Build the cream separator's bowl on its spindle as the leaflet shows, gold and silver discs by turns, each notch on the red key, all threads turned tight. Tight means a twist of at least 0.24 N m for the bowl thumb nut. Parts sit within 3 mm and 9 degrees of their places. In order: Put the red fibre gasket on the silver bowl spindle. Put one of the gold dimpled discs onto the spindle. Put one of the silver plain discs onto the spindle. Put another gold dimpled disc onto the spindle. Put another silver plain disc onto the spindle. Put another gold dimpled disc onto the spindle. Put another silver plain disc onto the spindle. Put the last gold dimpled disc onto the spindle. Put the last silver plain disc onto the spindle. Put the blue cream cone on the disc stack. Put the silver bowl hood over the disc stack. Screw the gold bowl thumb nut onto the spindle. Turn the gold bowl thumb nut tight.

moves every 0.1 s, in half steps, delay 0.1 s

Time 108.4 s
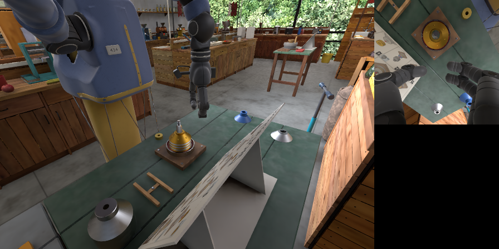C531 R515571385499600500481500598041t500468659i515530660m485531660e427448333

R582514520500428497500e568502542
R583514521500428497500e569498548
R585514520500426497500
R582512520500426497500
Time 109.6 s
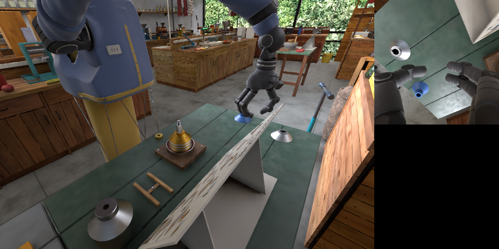C531 R571581396499600500405499468041t500468659i515530660m485531660e473448373

R582514520500428497500
R580512519500430497500e555542567
R580518519500430497500e556566556
R580528519500432497500e557586551
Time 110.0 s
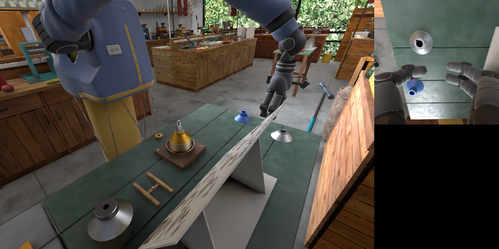C531 R590585400499600500437500422041t500468659i515530660m485531660e486453390

R569540518500446497500e553596546
R552548513500466497500e544594538
R528544508498484499500e529578521
R509530504e514548508
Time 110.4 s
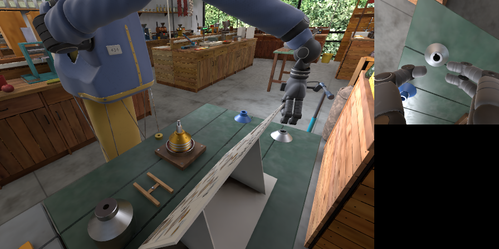C531 R605593403499600501473501404041t500468659i515530660m485531660e497471401

R499514502e508528503
R497502500
hold
hold
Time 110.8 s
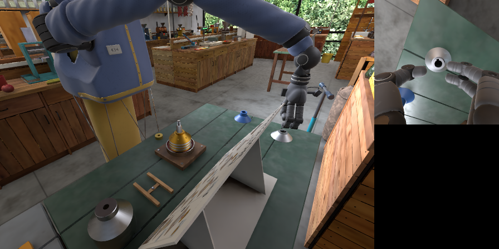C531 R607597403500600500475500403041t500468659i515530660m485531660e498476401

hold
hold
R496498499
R496500499
hold
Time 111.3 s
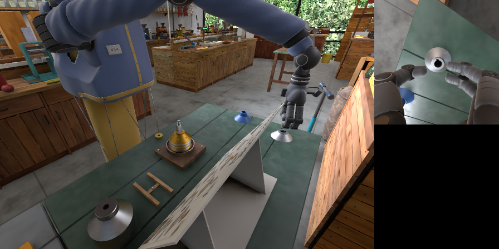C531 R607598403500600500475500403041t500468659i515530660m485531660e498476401

R496498502
hold
hold
R499510502500488500500e504524501
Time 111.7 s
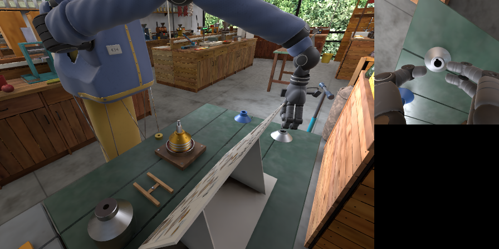C531 R606598403500600500475500403041t500468659i515530660m485531660e498476400

R497522500500476500500e507536498
R497534500500472500500e508544499
R500536500500472500500e507546498
R497530500500482500500
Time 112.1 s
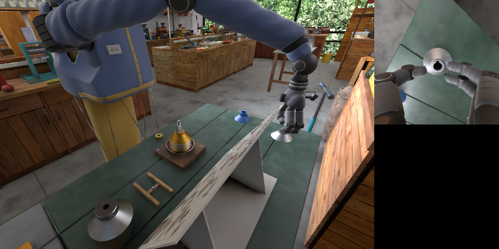C531 R606604403500600500492500400041t500468659i515530660m485531660e499481399

R497516500
R498506503
hold
hold
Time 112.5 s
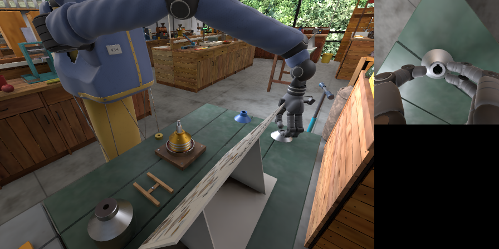C531 R606607403500600500497500400041t500468659i515530660m485531660e499485399

Rt500507500i500496500m500495500
Rt500514500i500488500m500488500
R499498502500498500500i500488500m500488500
Rt500500499i500500499m500500499
Rt500500498i500500498m500499498
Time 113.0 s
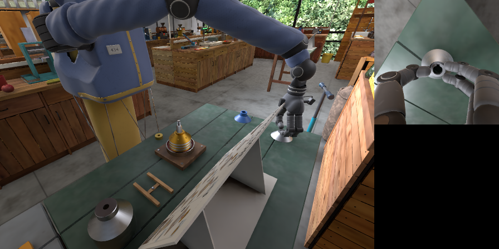C531 R606607403500600500497500400024t500477659i515523661m485524661e499485399

Rt500503496i500498497m500498497
Rt500506497i500495498m500495498
hold
hold
R496488502
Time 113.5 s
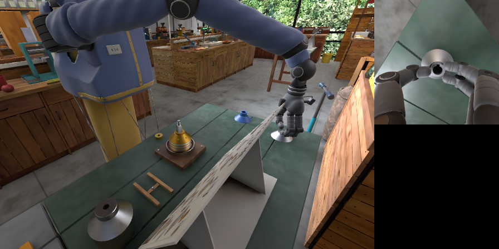C531 R606607403500600500498500400024t500477658i515523659m485524660e499485399

R496476502500502500500m500495498
R490454500500506500500
R480438497500514500500
R462432492500536500500
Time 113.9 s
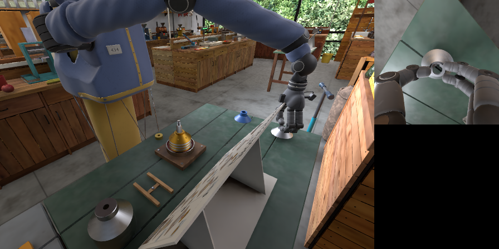C531 R605601403500600500494500400024t500477658i515523659m485523660e498481398

R441440489500558500500
R431452486500568500500
R426466486500570503500
R423474486500572503500
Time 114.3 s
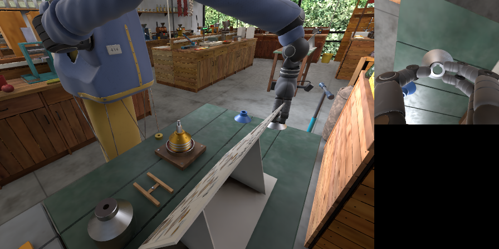C531 R592589400501600500452500412024t500477658i515523659m485523660e489471382

R423476486500574503500
R425476487502572501500
R423478486500572503500e450482443
R423478486500572503500e452472455
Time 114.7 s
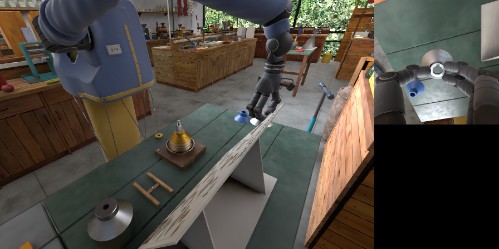C531 R575584396501600500413501451024t500477658i515523659m485523660e476470364

R424476489500572503500e451468459
R424478489500572503500e450478456
R423476486500572503500e448488452
R423478486500572503500e446480458
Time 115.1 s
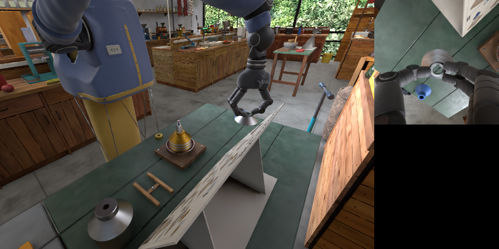C531 R558579393501600500400501504024t500477658i515523659m485523660e464462353

R423478486500572503500e447480461
R425476487500572503500e446476465
R425476487500572503500e444472469
R425476487500572503500e442484465
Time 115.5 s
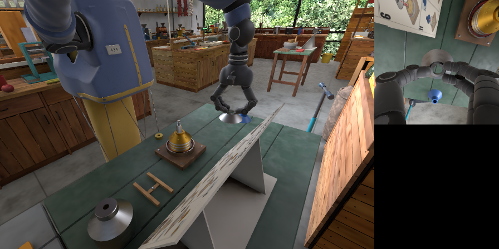C531 R542574389501600500417501556024t500477658i515523659m485523660e450456344

R425476487500572503500e440494461
R425478487500572503500e438476472
R423478486500572503500e437474474
R424474489499572502500e436494466
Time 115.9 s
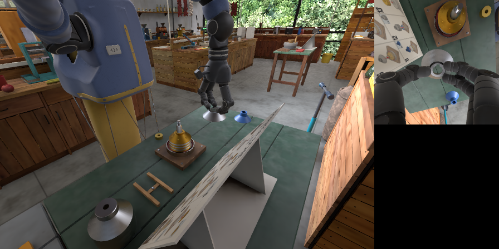C531 R525570386501600500460500592024t500477658i515523659m485523660e436451336

R425476487499572502500e434500464
R423478486502572501500e430472481
R425480487500570503500e431472482
R424486489500570503500e435498474
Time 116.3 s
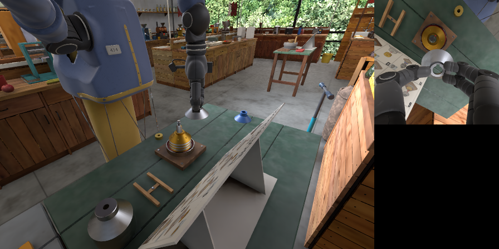C531 R508565383501600500514500599024t500477658i515523659m485523660e421447330

R429502488500566503500e441518469
R447528491500552503500e461528472
R469550495499536502500
R487554501499518502500
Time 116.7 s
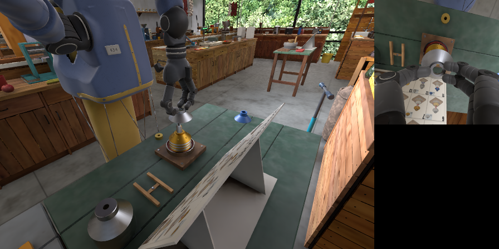C531 R494569380500600500556500583024t500477658i515523659m485523660e408448325

R498546503500506500500
R499532504
R498520503500500500500
R498508503
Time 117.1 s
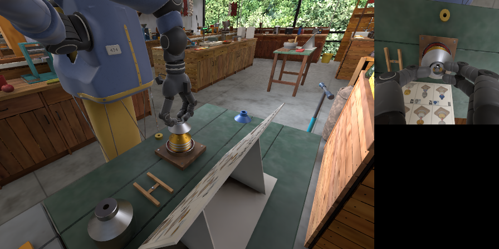C531 R493579380500600500560500580024t500477658i515523659m485523660e410455322

hold
R499498502
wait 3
R502496504
hold
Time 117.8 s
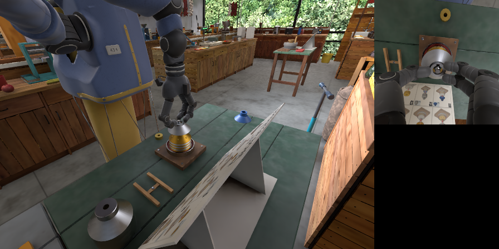C531 R493580380500600500560500580024t500477658i515523659m485523660e410456322

hold
hold
R499500504500502500500
R498502503500506500500
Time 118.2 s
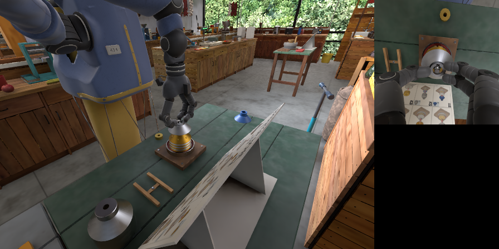C531 R494579380500600500560500580024t500477658i515523659m485523660e411456322

R498504503500506500500
R498506503
R499508504
R500508503e503504500
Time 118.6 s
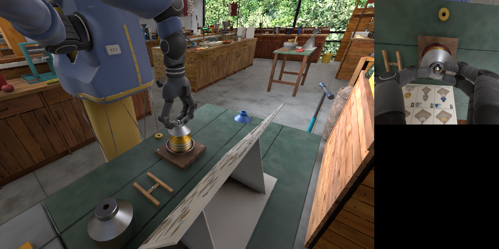C531 R493581380500600500563500578024t500477658i515523659m485523660e411457322

R500508503
R499506502
R499508504
R500508503
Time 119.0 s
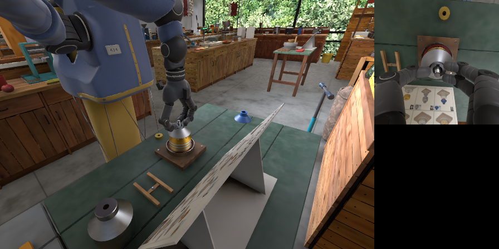C531 R493583380500600500563500578024t500477658i515523659m485523660e412458322

R500508503
R500508503
R500508503
R499508504
